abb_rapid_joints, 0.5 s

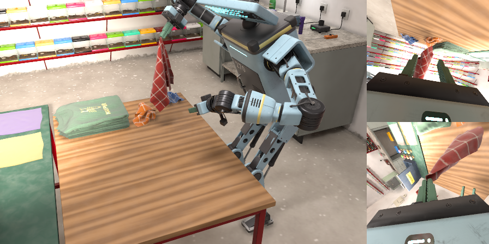R joints 153 31 -90 107 85 -74 -14, 525 -53 1253, 69 26 -68, -70 0 -71, 2. L joints 75 71 -51 116 120 -49 -50, 472 209 993, 22 -84 -50, 97 26 0, 50. Torso joints 417. Base. Camera 990 1420 1693, -30 -81 -50, -93 36 -2
T_ROB_R: MoveAbsJ [152.7,31.1,-89.8,107.2,85.5,-73.6,-14.2], vmax, fine, tool0;
T_ROB_R: g_MoveTo 1.6;
T_ROB_L: MoveAbsJ [74.9,70.8,-51.5,115.8,120.0,-48.6,-49.5], vmax, fine, tool0;
T_ROB_L: g_MoveTo 50.0;
Set_torso [416.5];
Set_base [0.0,0.0,0.0];

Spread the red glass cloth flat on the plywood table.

T_ROB_R: MoveAbsJ [152.7,31.1,-89.8,107.3,85.4,-73.5,-14.2], vmax, fine, tool0;
T_ROB_R: g_MoveTo 0.0;
